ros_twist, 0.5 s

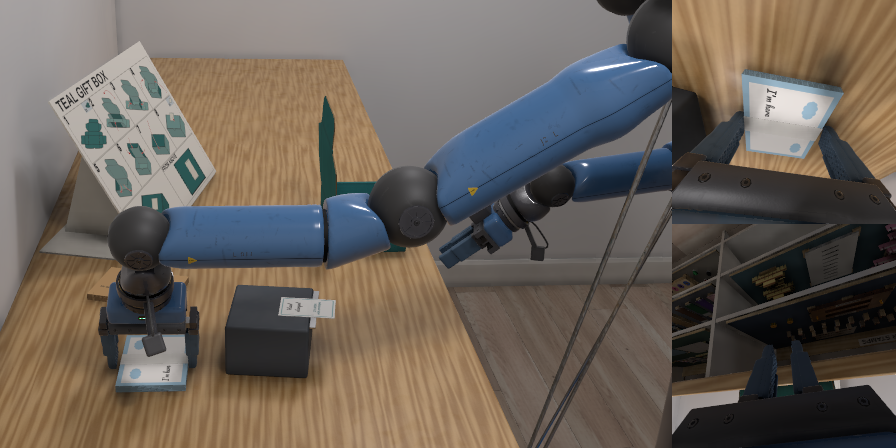R 317 -188 769, 73 0 -68, -3 100 -3, 21. L 695 310 817, 9 -33 -94, 97 24 1, 94. Base. Camera 316 1312 1492, 13 -90 -41, -99 -15 4

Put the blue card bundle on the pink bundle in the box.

right_twist: {linear: {x: 0.000, y: 0.000, z: 0.000}, angular: {x: 0.00, y: 0.00, z: 0.00}}
right_gripper: {position: 0.021}
left_twist: {linear: {x: 0.000, y: 0.000, z: -0.001}, angular: {x: 0.00, y: 0.01, z: 0.00}}
left_gripper: {position: 0.081}
cmd_vel: {linear: {x: 0.000, y: 0.000}, angular: {z: 0.000}}
